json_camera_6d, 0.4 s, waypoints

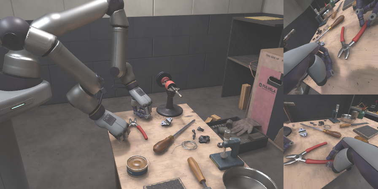R -75 169 953, 18 65 74, 84 29 -45, 0, tips 16 38 136, 23 57 138, 6 32 79, -11 28 71. L -3 117 1130, 0 91 41, -79 -24 56, 0, tips 17 -43 113, 23 -56 114, 5 -36 99, -11 -30 88. Camera 558, -1 -91 -41
{"right": {"position": [-0.075, 0.169, 0.953], "rotation": [0.508, -0.705, 0.495, 0.844, 0.290, -0.452], "gripper": 0.000, "thumb": [0.016, 0.038, 0.136], "index": [0.023, 0.057, 0.138], "middle": [0.006, 0.032, 0.079], "ring": [-0.011, 0.028, 0.071]}, "left": {"position": [-0.003, 0.117, 1.130], "rotation": [-0.608, 0.324, -0.725, -0.794, -0.244, 0.557], "gripper": 0.000, "thumb": [0.017, -0.043, 0.113], "index": [0.023, -0.056, 0.114], "middle": [0.005, -0.036, 0.099], "ring": [-0.011, -0.030, 0.088]}}

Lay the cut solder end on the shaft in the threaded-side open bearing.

{"right": {"position": [-0.075, 0.170, 0.954], "rotation": [0.509, -0.705, 0.494, 0.843, 0.291, -0.453], "gripper": 0.000, "thumb": [0.030, 0.069, 0.122], "index": [0.021, 0.024, 0.118], "middle": [0.005, 0.032, 0.079], "ring": [-0.011, 0.028, 0.070]}, "left": {"position": [-0.004, 0.119, 1.130], "rotation": [-0.609, 0.323, -0.724, -0.793, -0.246, 0.557], "gripper": 0.000, "thumb": [0.017, -0.043, 0.111], "index": [0.023, -0.053, 0.112], "middle": [0.005, -0.034, 0.093], "ring": [-0.011, -0.030, 0.083]}}
